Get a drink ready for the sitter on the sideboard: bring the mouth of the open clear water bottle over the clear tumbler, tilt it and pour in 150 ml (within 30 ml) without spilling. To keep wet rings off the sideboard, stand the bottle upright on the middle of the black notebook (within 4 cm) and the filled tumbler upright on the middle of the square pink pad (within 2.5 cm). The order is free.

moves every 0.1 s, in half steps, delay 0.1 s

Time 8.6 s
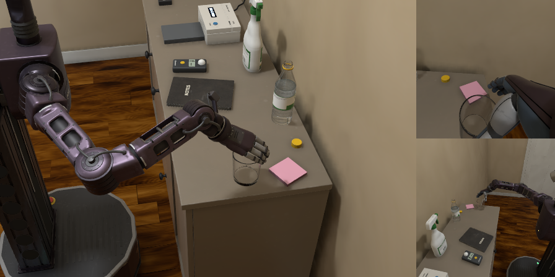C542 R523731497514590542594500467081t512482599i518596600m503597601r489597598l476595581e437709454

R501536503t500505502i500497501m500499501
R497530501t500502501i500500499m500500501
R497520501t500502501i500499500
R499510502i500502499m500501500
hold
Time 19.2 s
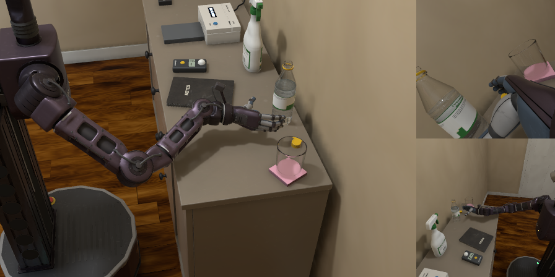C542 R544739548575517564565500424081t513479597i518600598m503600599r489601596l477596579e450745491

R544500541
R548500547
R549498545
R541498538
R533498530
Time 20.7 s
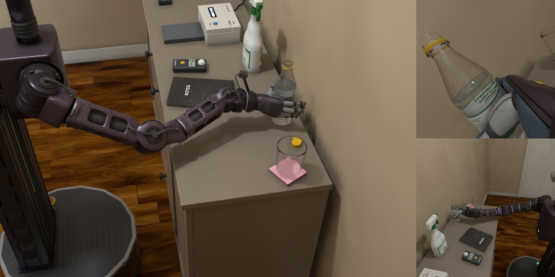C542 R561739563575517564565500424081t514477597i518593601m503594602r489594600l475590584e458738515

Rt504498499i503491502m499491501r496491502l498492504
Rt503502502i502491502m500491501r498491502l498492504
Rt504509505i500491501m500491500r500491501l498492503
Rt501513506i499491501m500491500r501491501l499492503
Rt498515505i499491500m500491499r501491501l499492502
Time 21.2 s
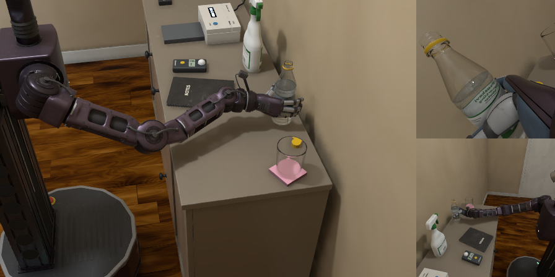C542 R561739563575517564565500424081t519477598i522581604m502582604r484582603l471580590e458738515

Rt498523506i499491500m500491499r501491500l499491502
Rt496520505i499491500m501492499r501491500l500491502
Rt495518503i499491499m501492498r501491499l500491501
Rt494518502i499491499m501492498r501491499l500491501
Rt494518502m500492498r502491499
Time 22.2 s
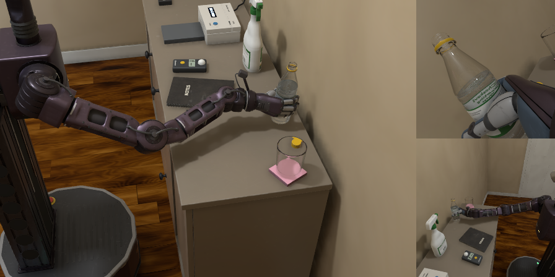C542 R561739563575517564565500424054t518498606i520565604m503565602r487564603l468568593e458738515

R499484497
R498466488496500500500
R493448474492498499500
R490434455485498500500
R489430435480498503500
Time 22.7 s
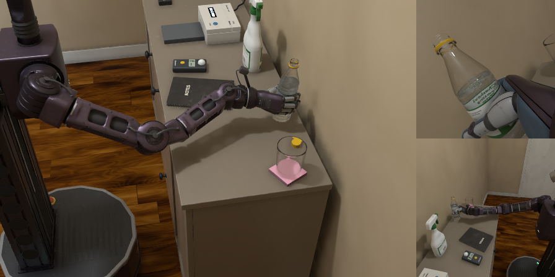C542 R561734560575519564565498424053t518499606i519564604m502565602r487563603l467568593e459736511

R488426422475498503500
R487428413473498504500
R486428411473498504500
R486432411473496504500e492444422
R488442405471496504500e485446423
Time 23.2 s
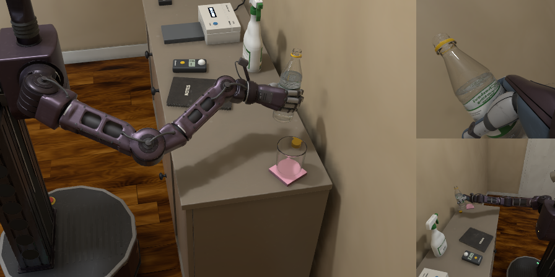C542 R558718542573533560566486426053t518499606i519564604m502565602r487563603l467568593e459727492

R487454401469498503500e479452427
R489472397467498502500e473460431
R490488395466496504500
R490500393465496506500
R492512396468498505500
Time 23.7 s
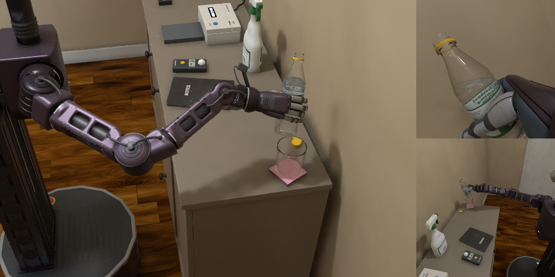C542 R556708513570552549569467436053t518499606i519564604m502564602r487563603l467567593e453715474

R495528403469498503500
R496546411471498504500
R500560418473498504500
R500572423474500505500e482504480
R503576428475500503500
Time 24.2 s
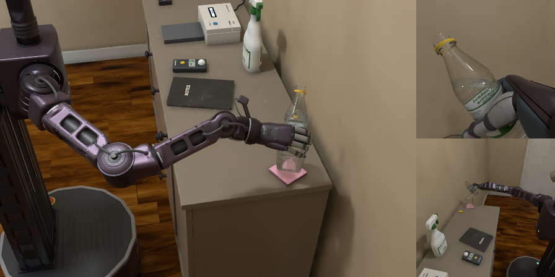C542 R555718488567565535572454448053t518499606i519564604m502564602r487563603l467567593e446714464

R501570432473498502500
R500560444473498502500
R500546457473500504500
R498526478475500503500
R497512490478500502500
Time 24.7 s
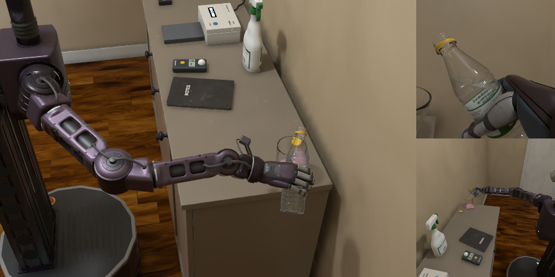C542 R557737471565573520574445461053t518499606i519564604m502564602r487563603l467567593e444717462

R496504499482500502500
R496498500488500502500
hold
hold
R497496503
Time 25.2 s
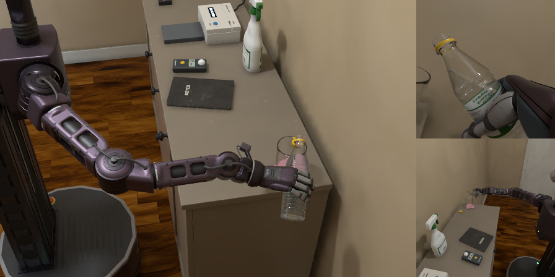C542 R557739469564576510575442468053t518499606i519564604m502564602r487563603l467567593e444717462

hold
R497496503498500499500
hold
hold
hold
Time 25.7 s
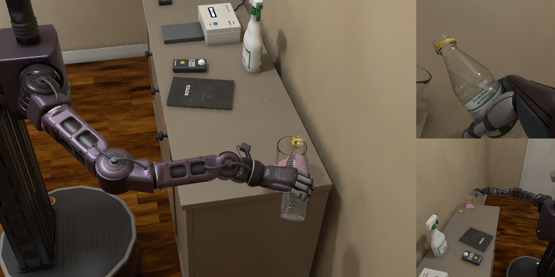C542 R557739469564576510574441468053t518499606i519564604m502564602r487563603l467567593e444718462

hold
hold
R495494502
hold
hold
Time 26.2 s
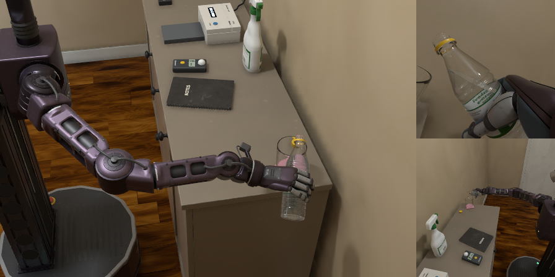C542 R557739469564576510574441468053t518499606i519564604m502564602r487563603l467567593e444718462

hold
R494494500494498500500
R492494499487494499500
R493492497479492498500
R493490497475492499500
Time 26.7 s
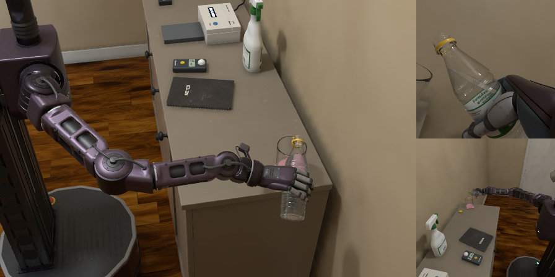C542 R556739469564576508575440472053t518499606i519564604m502564602r487563603l467567593e444717462

R493488497470492499500
R492484499471494502500
R494484500476496501500
R496482500480498501500
R497488501487500501500
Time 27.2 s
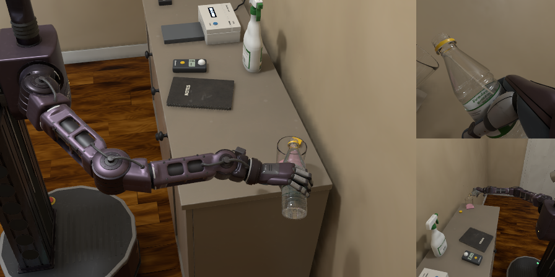C542 R555736467564576494576435491053t518499606i519564604m502564602r487563603l467567593e443715460

R497488501491500501500
R497490501493500502500
R496490500493500502500
R495490502494500500500
R495488502494500500500
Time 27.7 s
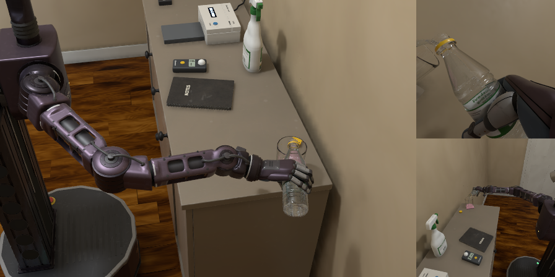C542 R555735467564576487576436497053t518499606i519564604m502564602r487563603l467567593e443714460

R497488501493500502500
R497490501493500502500
R497492503494500500500
R497492503
hold
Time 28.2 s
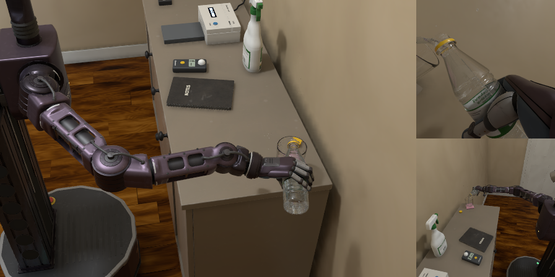C542 R555733467563575483577436501053t518499606i519564604m502564602r487563603l467567593e443713460

hold
hold
hold
hold
hold
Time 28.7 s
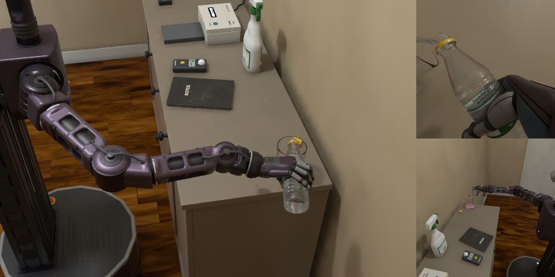C542 R555733467564575483576436501053t518499606i519564604m502564602r487563603l467567593e443713460

hold
hold
hold
hold
hold
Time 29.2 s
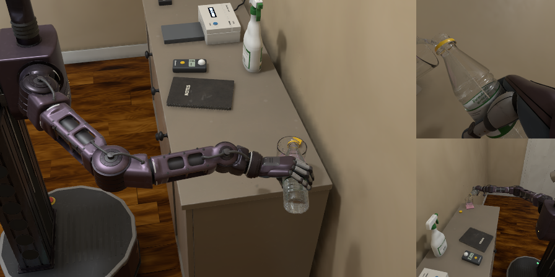C542 R555733467564575483576436501053t518499606i519564604m502564602r487563603l467567593e443713460

hold
hold
hold
hold
hold
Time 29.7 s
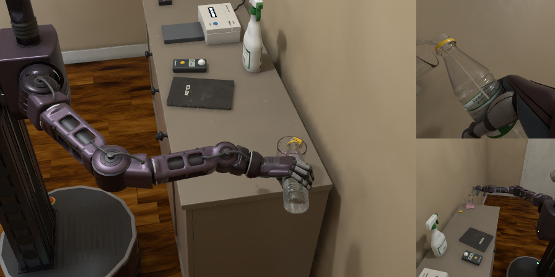C542 R555733467564575483576436501053t518499606i519564604m502564602r487563603l467567593e443713460

hold
hold
hold
hold
hold
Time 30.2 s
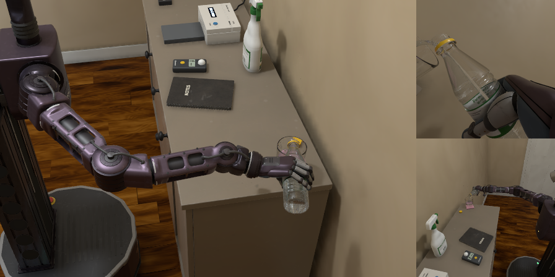C542 R555733467564575483576436501053t518499606i519564604m502564602r487563603l467567593e443713460

hold
hold
hold
hold
hold
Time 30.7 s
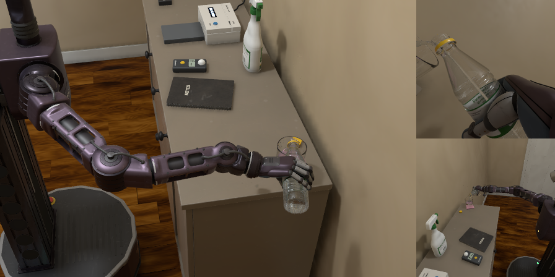C542 R555733467564575483576436501053t518499606i519564604m502564602r487563603l467567593e443713460

hold
hold
hold
hold
hold
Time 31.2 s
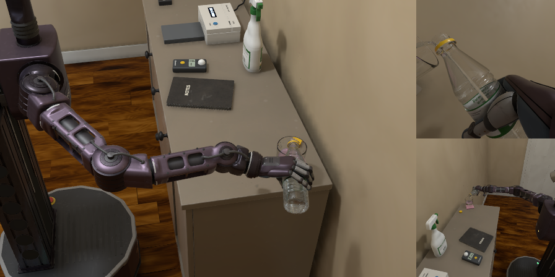C542 R555733467564575483576436501053t518499606i519564604m502564602r487563603l467567593e443713460

hold
hold
hold
hold
hold
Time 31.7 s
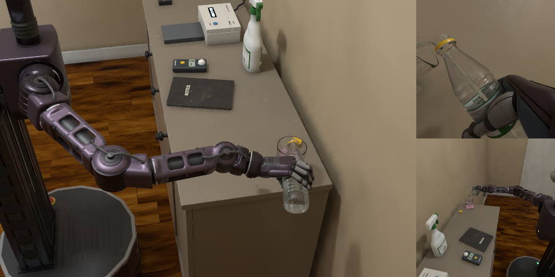C542 R555733467564575483576436501053t518499606i519564604m502564602r487563603l467567593e443713460

hold
hold
hold
hold
hold
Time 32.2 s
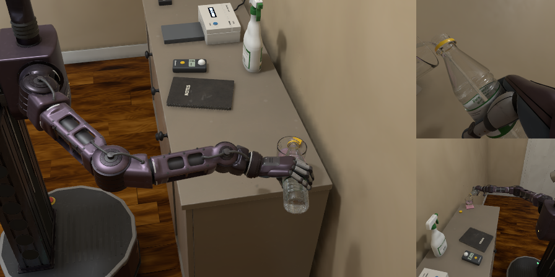C542 R555733467564575483576436501053t518499606i519564604m502564602r487563603l467567593e443713460

hold
R495502502504500500500
R497508503511500500500
R497514503520500499500
R499516504524500499500
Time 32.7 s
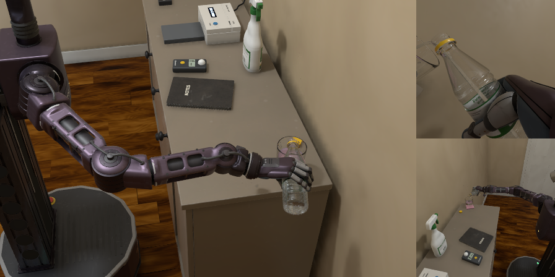C542 R555734467564576484576436499053t518499606i519564604m502564602r487563603l467567593e443714460

R497514503522500498500
R496510505516500498500
R497504503509500499500
hold
hold
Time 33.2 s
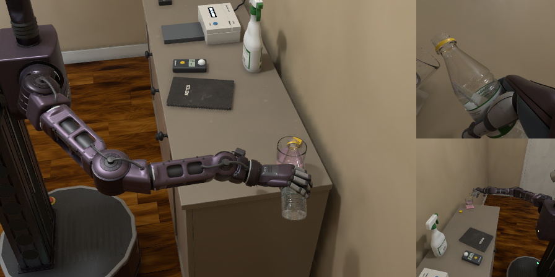C542 R555738468564576498576436488053t518499606i519564604m502564602r487563603l467567593e443716461

R497496503
hold
hold
hold
hold
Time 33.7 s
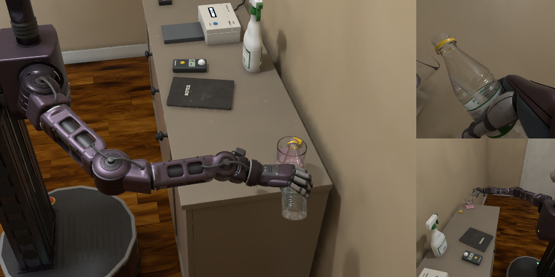C542 R555738468564576498576436488053t518499606i519564604m502564602r487563603l467567593e443716461

hold
hold
hold
hold
hold
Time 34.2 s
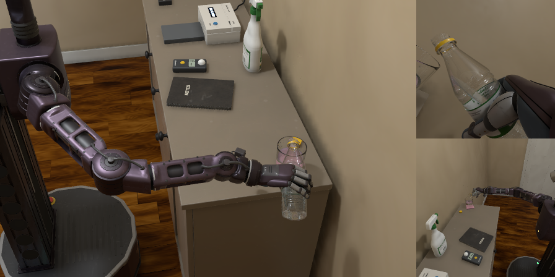C542 R555738468564576498576436488053t518499606i519564604m502564602r487563603l467567593e443716461

hold
hold
hold
R497496501503500499500
R497496503509500499500
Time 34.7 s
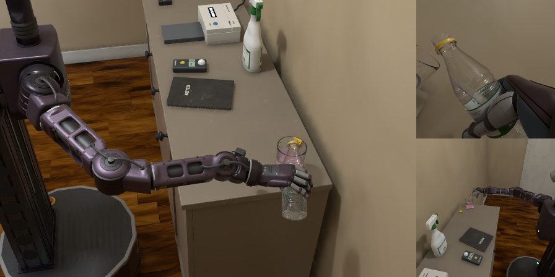C542 R555738468564576498576436488053t518499606i519564604m502564602r487563603l467567593e443716461

R491492507517500500500e492492493
R483486515522498500500e486490486
R471478530527494502500e483484478
R461470545530488505500
R447462559531484508500
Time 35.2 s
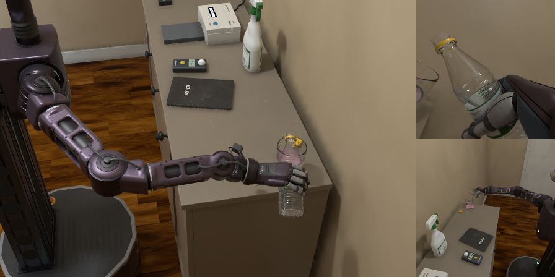C542 R553736471564576511576439479053t518499606i519564604m502564602r487563603l467567593e440715458

R438456570531482510500
R433456577531482510500
R434456581529482509500l501496501
R437464585529482509500
R440470588527482508500l501495501
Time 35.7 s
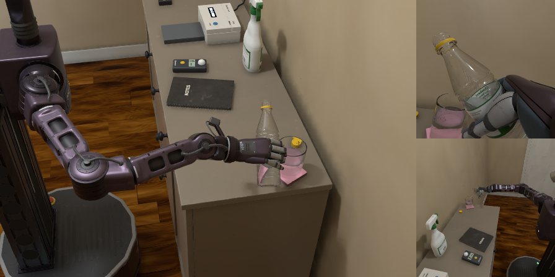C542 R539727487556574538583450475053t518499606i519564604m502564602r487563603l467567593e432710451

R444480592526482510500t497510502
R449488596526482510500l502495501
R454496600525482508500
R453500602525484508500e512510509
R453498602523484507500e516512513
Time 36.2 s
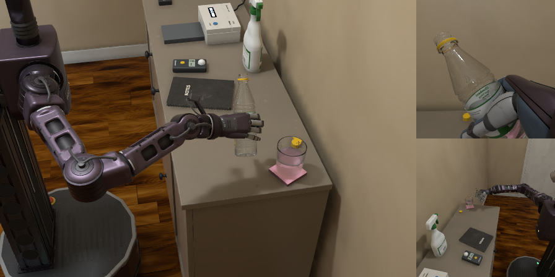C542 R524722513541564564591464478054t520497606i519564604m503564602r488562603l466566594e431710450

R453500602522484509500e521516517
R456502601522484509500e525526523
R459502600523486507500e528534528
R458504602523486507500e530538533
R460508602523486507500e533542541
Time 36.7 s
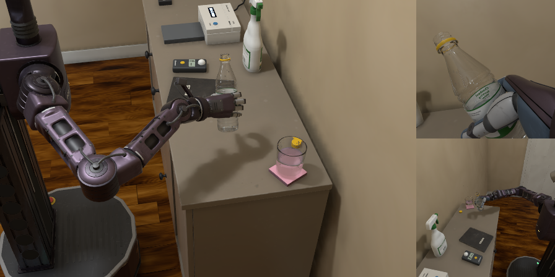C542 R514722537529553580595473484053t519498606i519563604m503563602r488562602l466566594e437716455

R464510604521486506500e535546548
R464512604521486506500e534552556
R464512604519488507500e532556562
R464512604519488507500e527560569
R463512606519488505500e523560573
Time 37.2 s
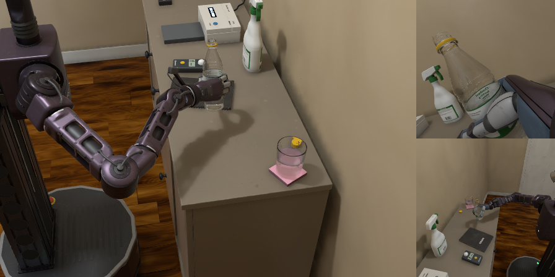C542 R503724566514536592598483491053t519498606i519563604m503563602r488562602l466566594e446729469

R464514604521488506500e517558578
R468518593519488505500
R472520582515490506500
R479524558509494504500
R485524537507496503500
